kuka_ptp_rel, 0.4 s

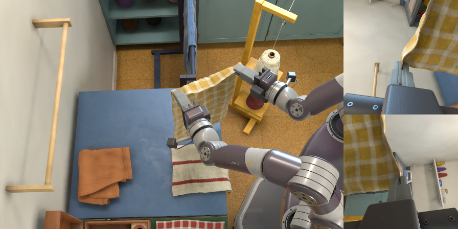R joints -40 -14 19 132 70 -58 -127, 442 -102 1226, 95 -24 -19, 17 -11 98, 2. L joints 0 0 22 109 -56 -43 -51, 560 63 1229, 81 -56 -20, -16 12 -98, 2. Torso joints 710. Base. Camera 286 494 2246, 24 -33 -91, -87 -49 -5

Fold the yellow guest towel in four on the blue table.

R: PTP_REL {A1 -12.89, A2 11.45, A3 -2.27, A4 -11.26, A5 22.06, A6 -14.99, A7 -3.73}
R: GRIP(2.9)
L: PTP_REL {A1 7.05, A2 9.51, A3 -4.77, A4 -8.04, A5 -22.54, A6 -10.53, A7 12.73}
L: GRIP(3.0)
